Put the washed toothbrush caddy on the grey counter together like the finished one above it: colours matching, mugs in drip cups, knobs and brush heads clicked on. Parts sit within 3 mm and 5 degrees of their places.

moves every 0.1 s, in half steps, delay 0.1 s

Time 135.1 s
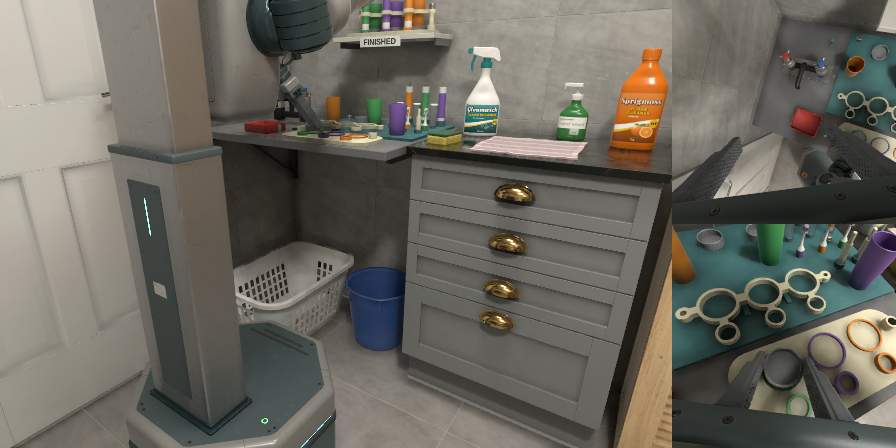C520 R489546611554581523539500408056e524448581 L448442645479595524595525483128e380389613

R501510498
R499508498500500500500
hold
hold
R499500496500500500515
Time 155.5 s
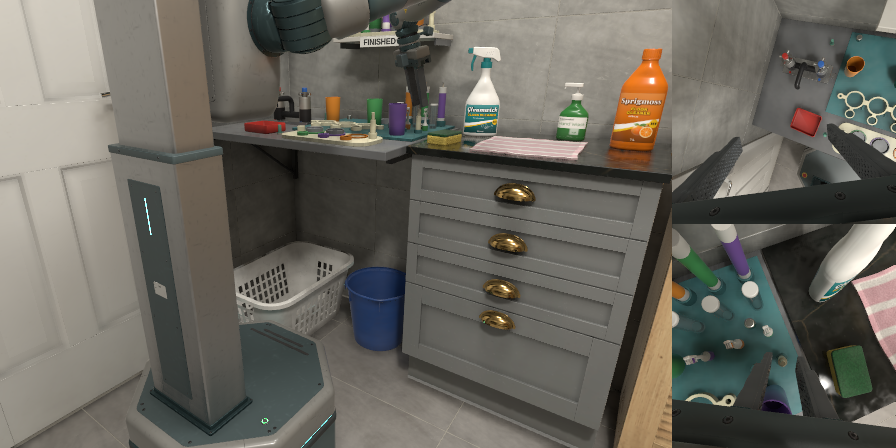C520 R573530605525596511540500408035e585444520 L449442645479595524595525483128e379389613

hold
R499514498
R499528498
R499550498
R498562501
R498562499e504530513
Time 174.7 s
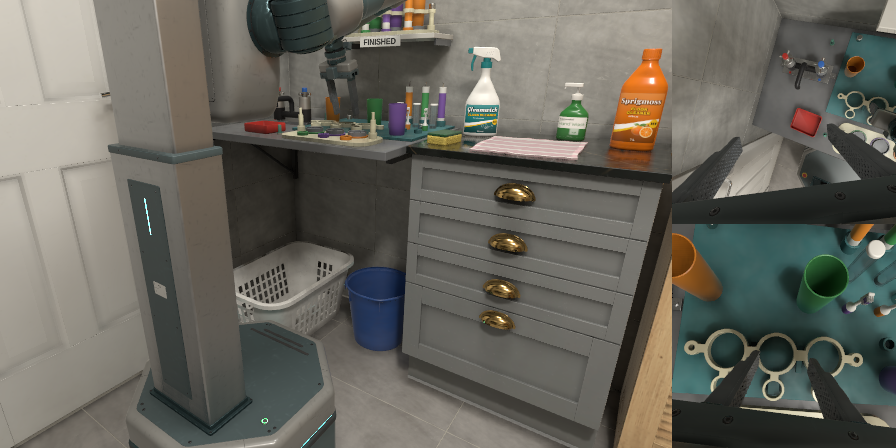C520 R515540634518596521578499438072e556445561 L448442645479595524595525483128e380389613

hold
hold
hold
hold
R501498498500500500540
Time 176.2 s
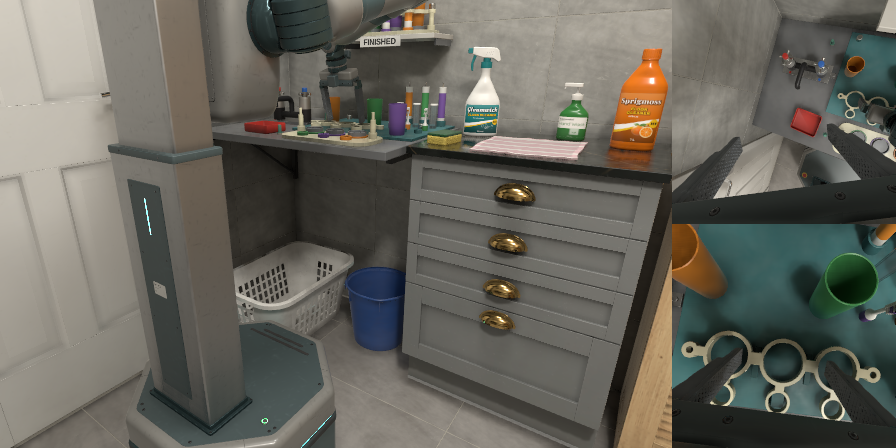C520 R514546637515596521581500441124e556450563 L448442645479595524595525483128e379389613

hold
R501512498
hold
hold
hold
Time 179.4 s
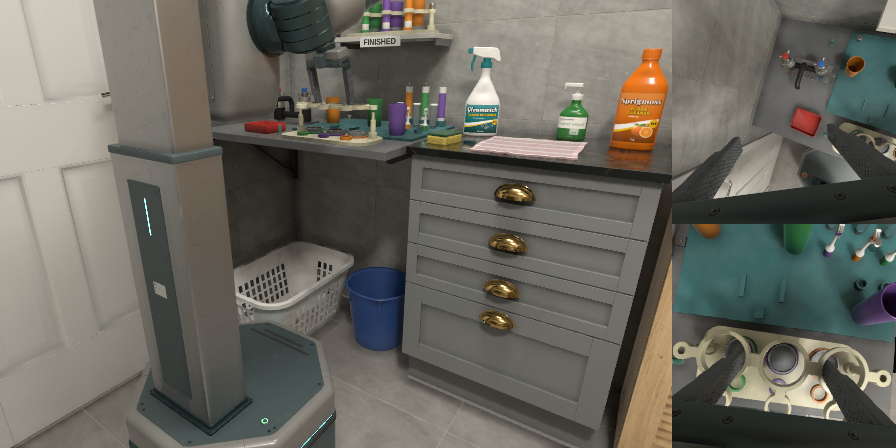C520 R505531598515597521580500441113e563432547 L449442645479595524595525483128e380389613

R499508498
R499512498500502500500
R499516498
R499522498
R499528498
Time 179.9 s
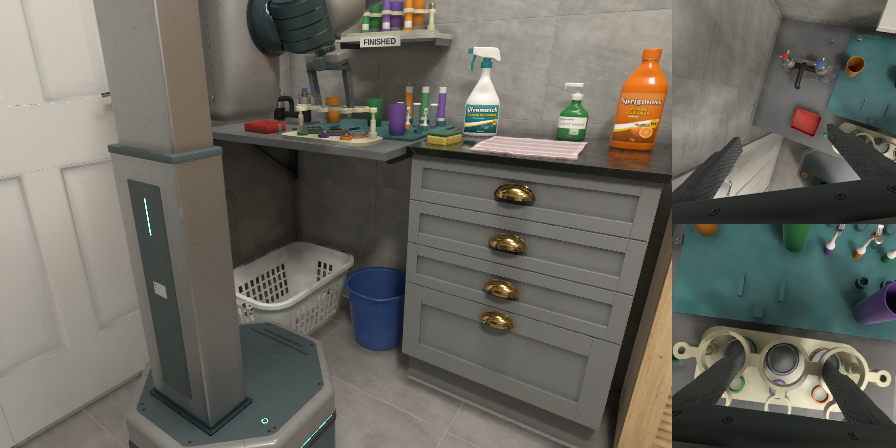C520 R505533598516597521580500440113e563433548 L449442645479595524595525483128e380389613

R499528498
R499526498
hold
R501508498
hold
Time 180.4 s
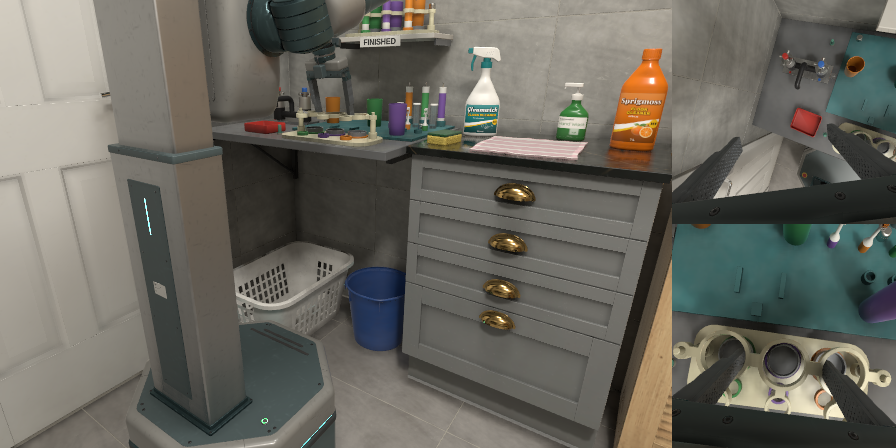C520 R505538599516597521580500440113e563437550 L449442645479595524595525483128e380389613

hold
hold
hold
R499500498500500500511
hold
R499500498
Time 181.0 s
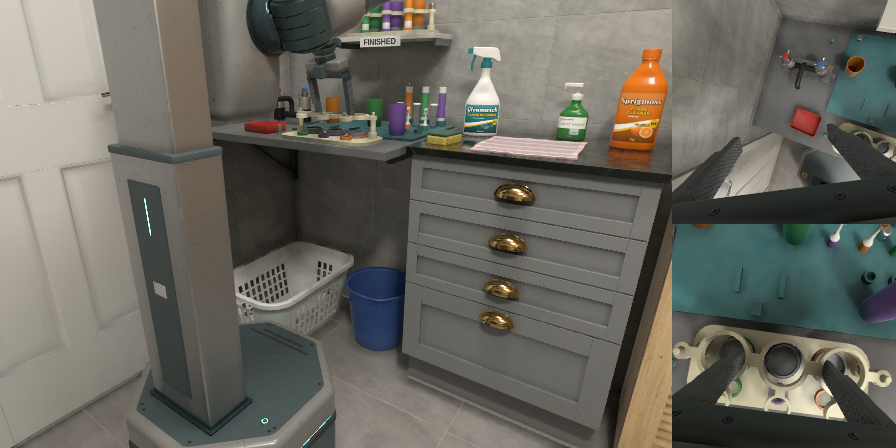C520 R505538598515597521580500440125e564437550 L448442645479595524595525483128e380389613

hold
R499490498
R499472498
R508456506499496498500e499470482
R518446518499492498500
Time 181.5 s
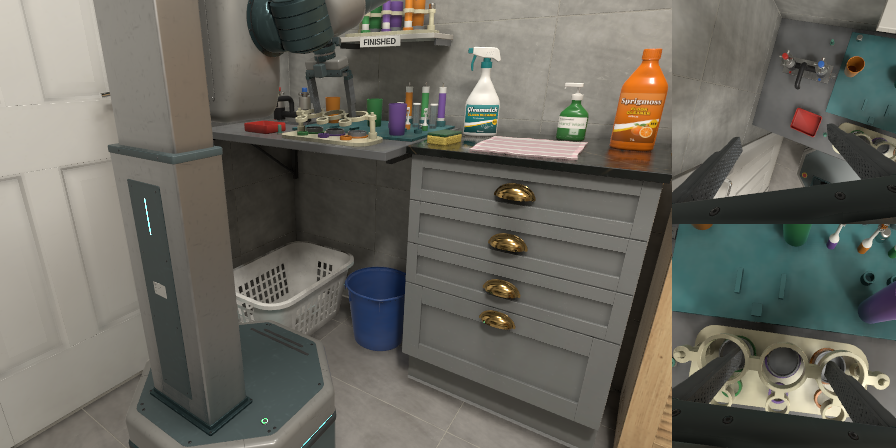C520 R505536599515597521580500440124e564437550 L449442645479595524595525483128e380389613

R540448536501486498500
R565458553502478499500
R591472566504474499500
R607486570504470499500e553530448
R620498564506468498500e551536449
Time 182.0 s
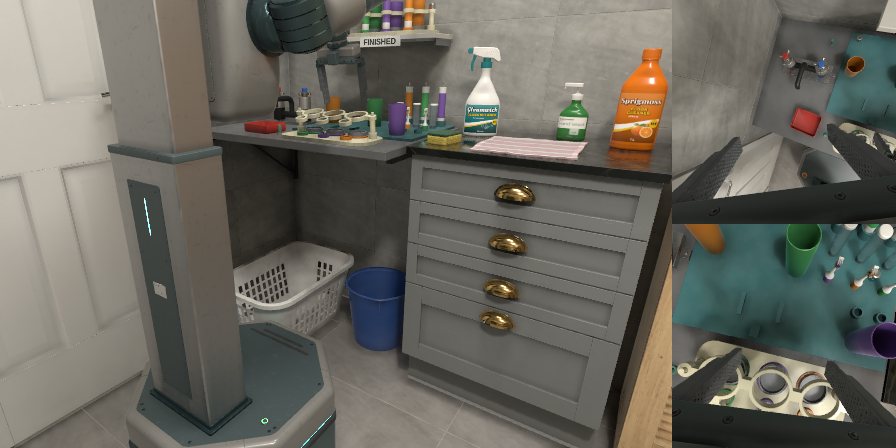C520 R518528609513596524588500452124e570435541 L449442645479595524595525483128e380389613

R626506556506468498500
R629514538505470496500
R632520516505474496500
R632524495505478496500
R631528478504480499500e555544412
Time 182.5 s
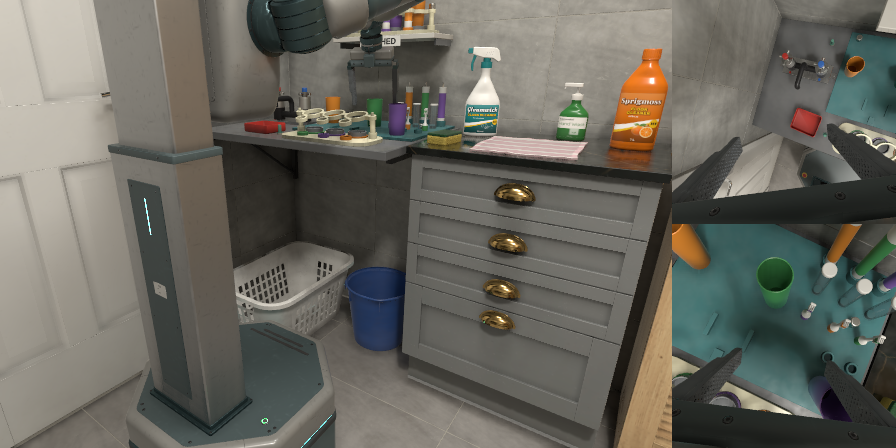C520 R541530617509595528595500469124e579442531 L449442645479595524595525483128e379389613

R629530471504480499500
R628532473506478498500
R622538488508474498500
R616542510511468496500
R599546530512464498500
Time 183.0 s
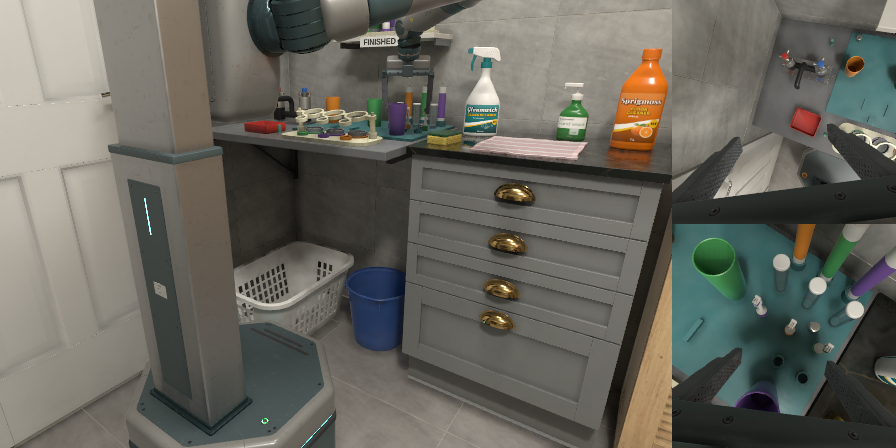C520 R566537613505594533599500484124e589451514 L449442645479595524595525483128e379389613

R582546544514462498500
R558542547512468498500e505548511
R535534546510478497500
R516522537506488498500
hold
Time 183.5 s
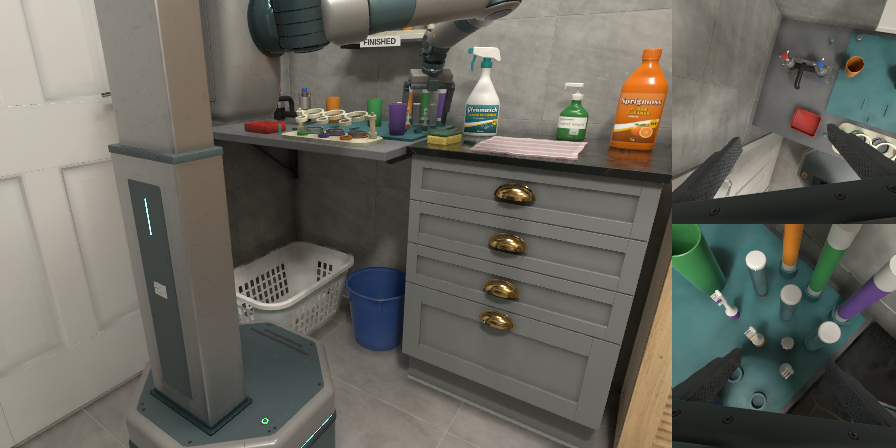C520 R580546622498592540600500506124e591463513 L449442645479595524595525483128e379389613

R499504511
hold
hold
R498498499
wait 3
R498498499
R496498499
hold
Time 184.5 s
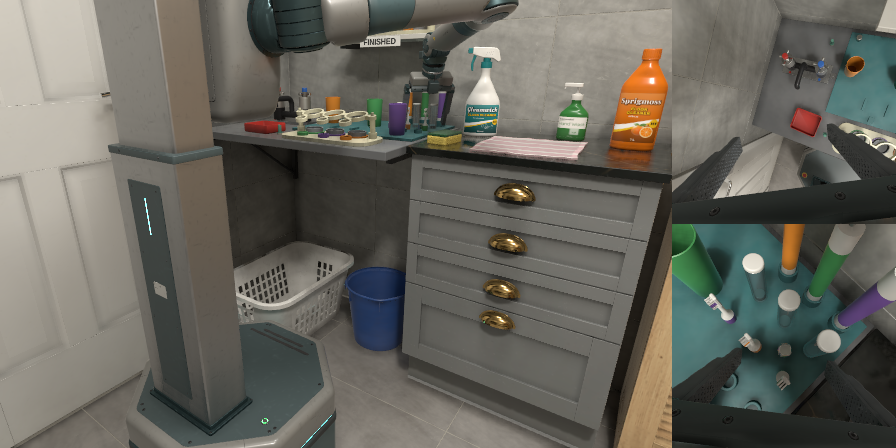C520 R580547624497591541600500507124e591463514 L449442645479595524595525484128e379389613

hold
hold
hold
R499502509500500500460
R498508521500500500460
R497514530500500500460
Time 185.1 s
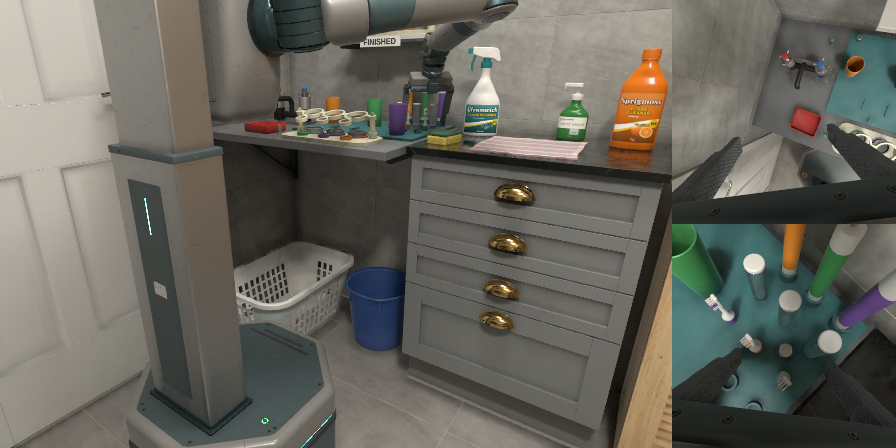C520 R580547624497591541600500507110e591463515 L449442645479595524595525483128e379389613

R502520535500502500460
R506524532499502498465
hold
hold
hold
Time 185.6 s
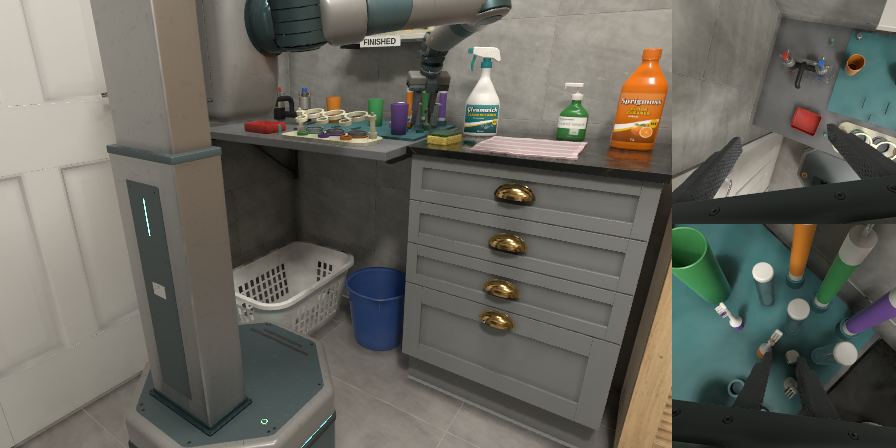C520 R578547628495591541600502509036e590465519 L448442644479595524595525483128e380389613

hold
hold
hold
hold
hold
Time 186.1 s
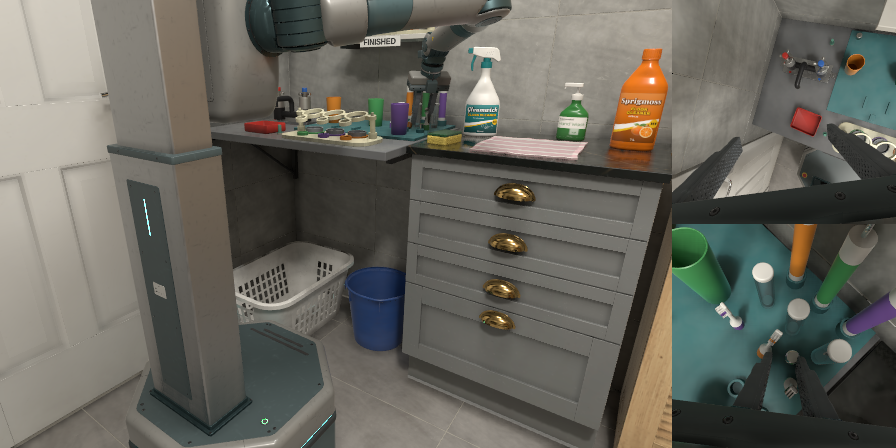C520 R578547628494591541600502509036e590465519 L448442644479595524595525484128e380389613

hold
hold
hold
hold
hold
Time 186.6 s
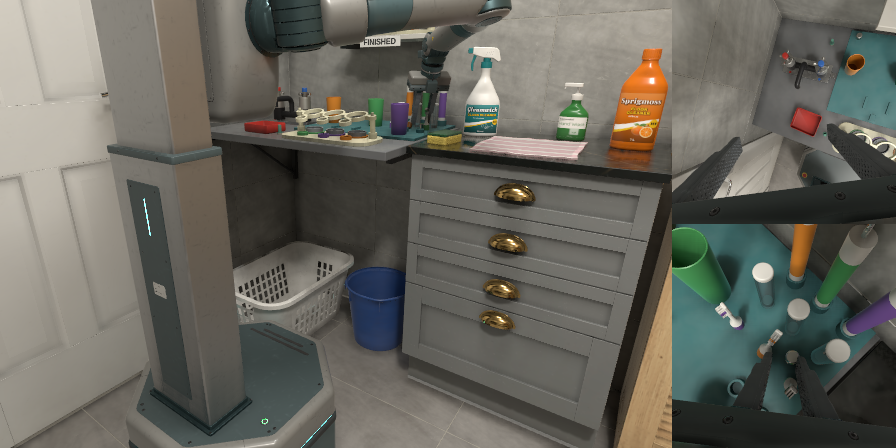C520 R578547628494591541600502509036e590465519 L448442644479595524595525484128e380389613

hold
hold
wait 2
R508516506
R507510502
R508504500
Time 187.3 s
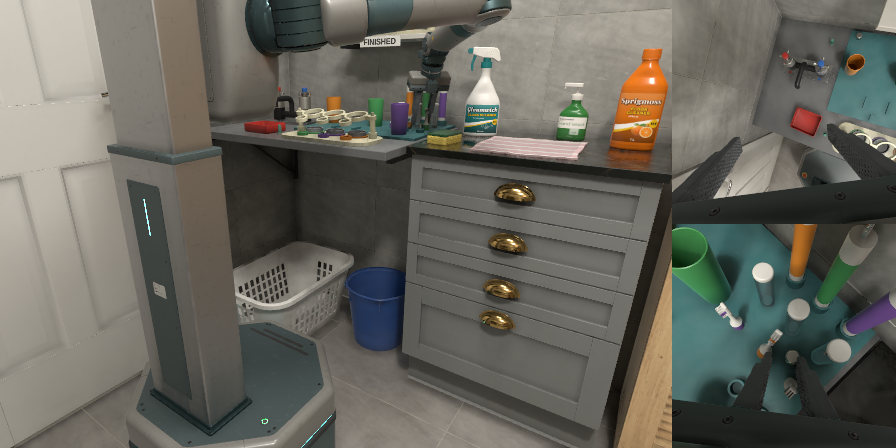C520 R578547628494591541600502509036e590465519 L448441644479595524595525484128e380389613

R510498497
R516498497
R522498497501504496500
hold
hold
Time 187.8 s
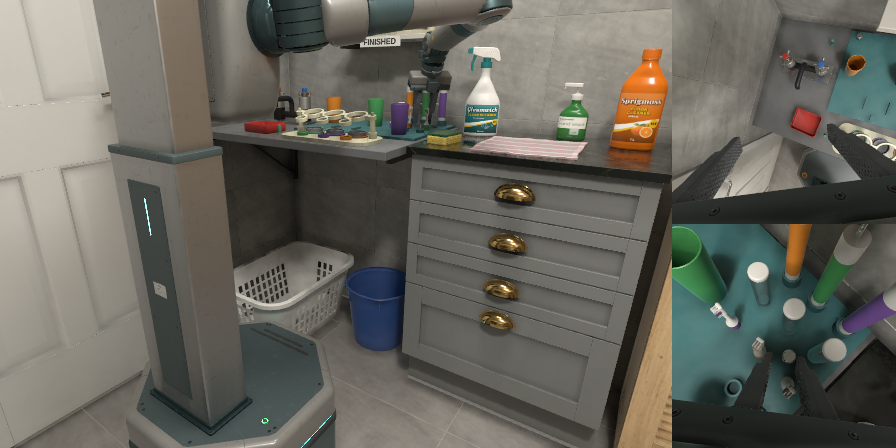C520 R580547628496591540600501508035e590464519 L449442645479595524595525484128e380389613

hold
hold
hold
hold
hold
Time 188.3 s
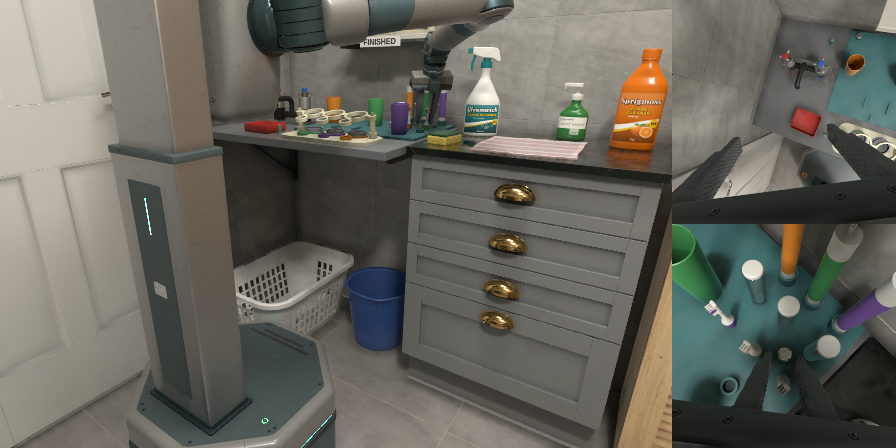C520 R581546628497591541600500507035e590464518 L449442645479595524595525483128e379389613

hold
R497506503
R497514509
R498518520
R497518526
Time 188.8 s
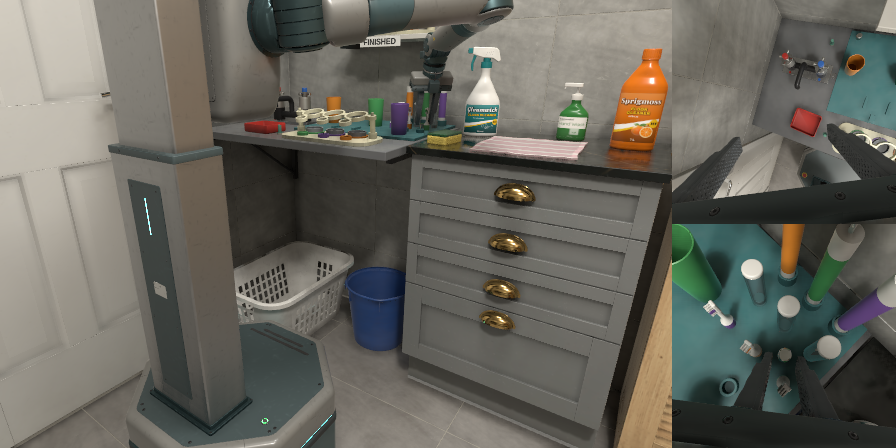C520 R581548629497591540600500507035e590465519 L449442645479595524595525484128e379389613

R498510521
hold
hold
hold
hold
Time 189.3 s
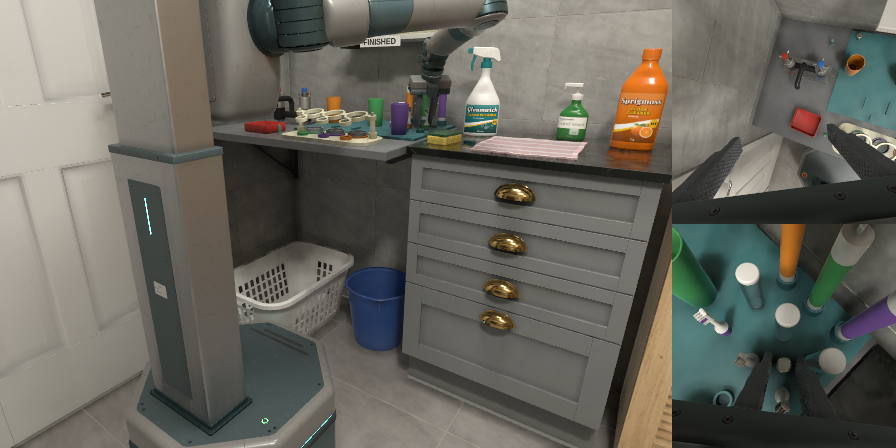C520 R581550632497591540600500507035e589466522 L449442645479595524595525483128e379389613

hold
R498500499500500500465
hold
hold
hold
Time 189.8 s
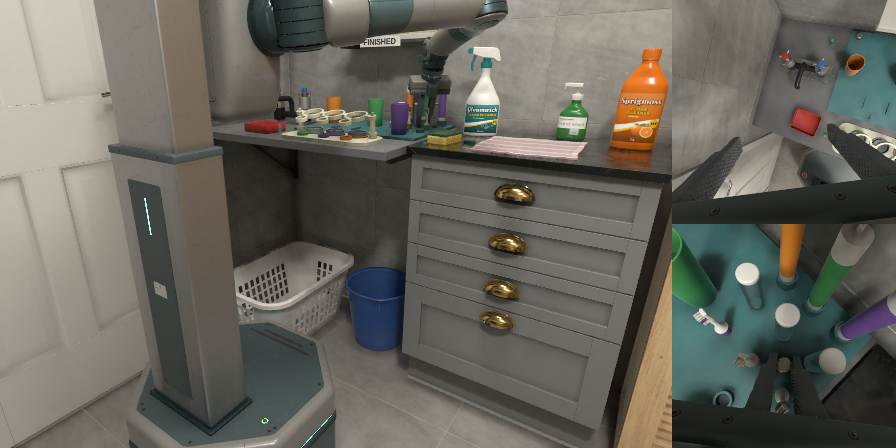C520 R581550632497591541600500507020e589467522 L449442645479595524595525484128e379389613

R498496499
R498482499502500499500
R498466501504500501500
R497462503511498501500
R494468508519496500500
R493476512530494501500
R493476512537494503500
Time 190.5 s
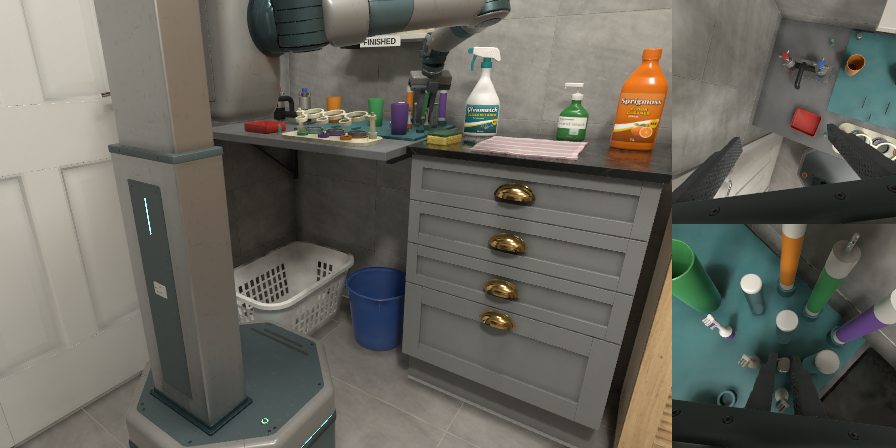C520 R581545633496589546600500508020e590466518 L449442645479595524595525483128e379389613

R494470508537496503500
R496458499535498504500e516506443
R493440483526502503500e513492441
R487428464515500502500e511480440
R470426442504492501500e509472434
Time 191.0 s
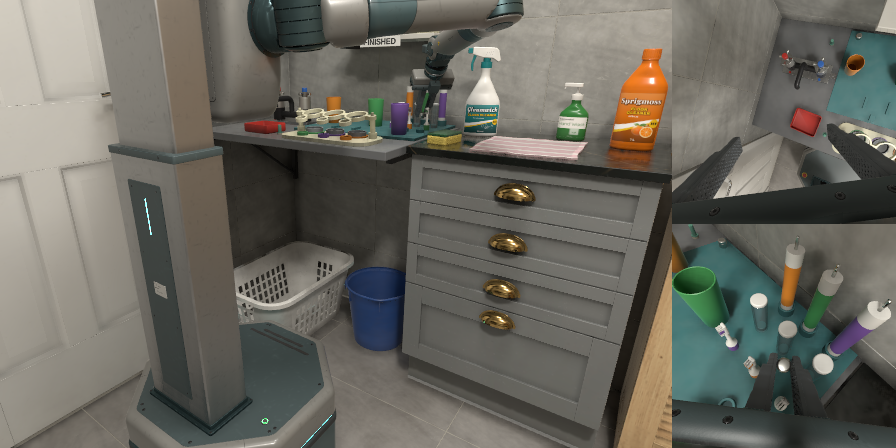C520 R580539634494577563599500510020e593467508 L449442645479595524595525483128e379389613

R452428425498482501500
R428436409491470499500
R413444401487462498500
R403454396482456497500
R401462395482452495500e500480458
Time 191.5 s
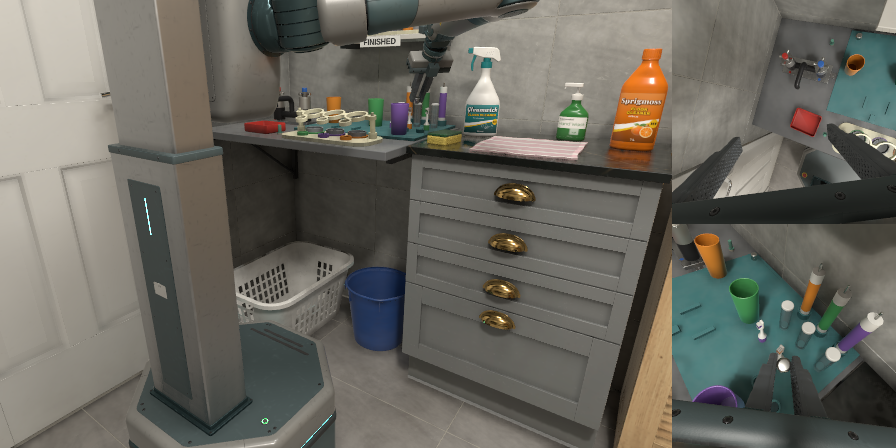C520 R571526620487577562598499522020e595462495 L449442645479595524595525484128e379389613

R401474396482452495500e498478467
R401482396481450493500
R404490398483450493500
R404494398483450491500
R404502400484452490500
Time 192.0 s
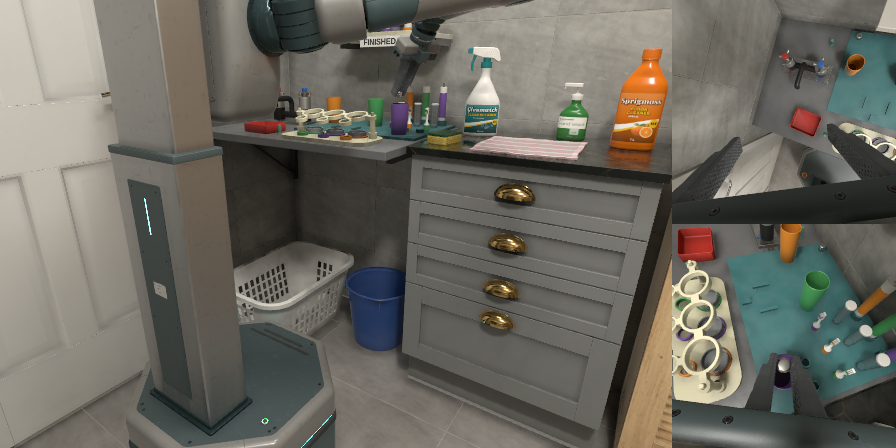C520 R552521599473584546586499551020e595458487 L449442645479595524595525484128e380389613

R407508401484452488500e498484499
R415518407486456490500
R427526420489460491500
R446536441492472494500
R465538462494482495500
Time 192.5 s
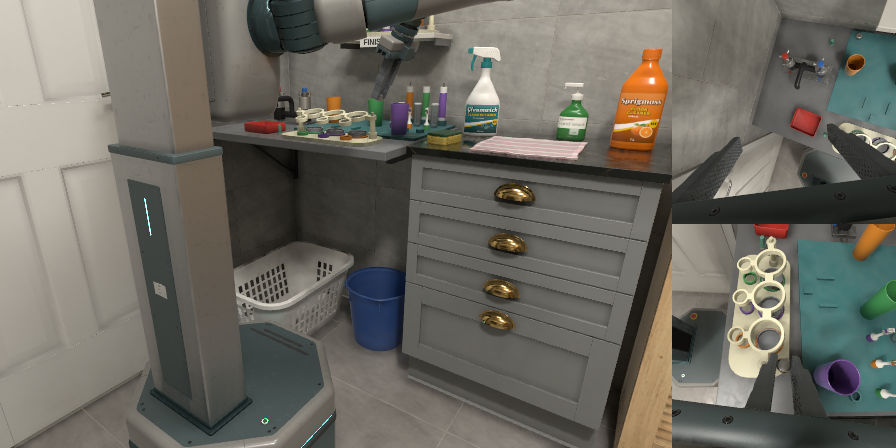C520 R534524580468590528565499576020e594457485 L449442645479595524595525484128e380389613

R483530480
R491518492498496499500
R497506497
hold
R498498499
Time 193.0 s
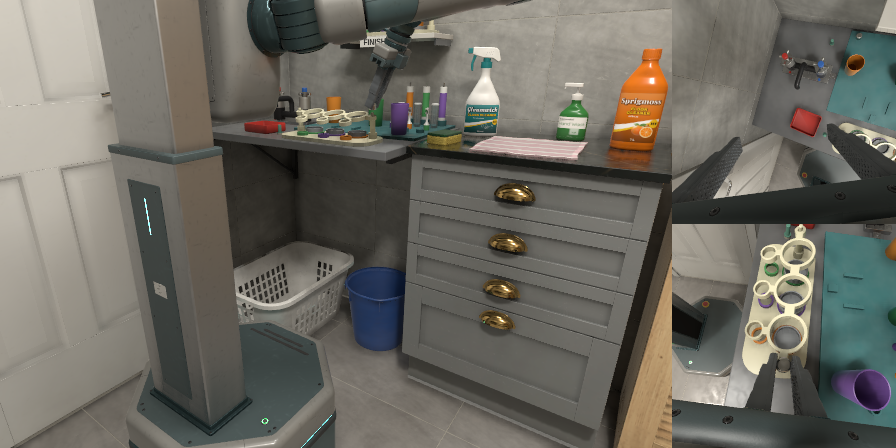C520 R532528576468591524560500580020e595458486 L449442645479595524595525483128e380389613

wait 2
R498502499
R498506499
R498512499
R498516501
R501516504
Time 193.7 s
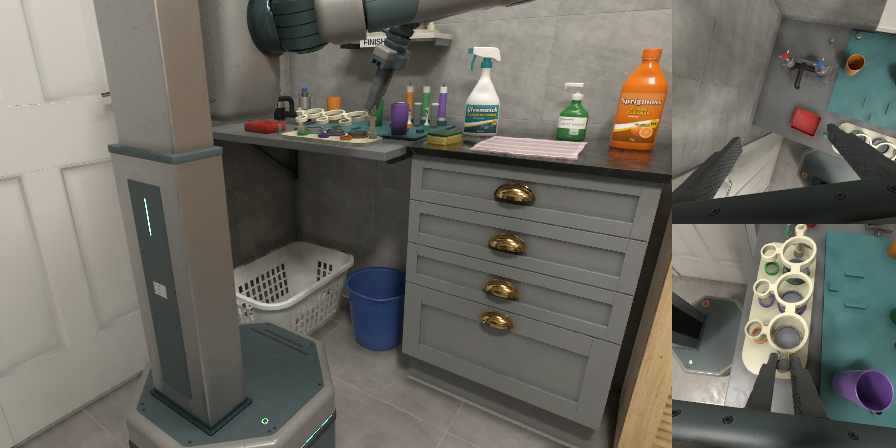C520 R531530576468591524560500580020e595459486 L449442645479595524595525484128e380389613

R504516507
R502518508
R501522504
R498524501e500506508
R497528497
